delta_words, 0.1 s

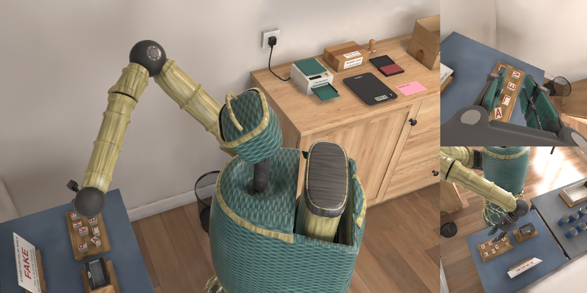R -439 1169 942, -33 75 57, 86 -1 51, 37. Camera 1324, 0 69 72, 100 -1 0

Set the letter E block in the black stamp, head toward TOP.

R left 19 down 38 away 23 tipnear 3 cw 5 tipright 1
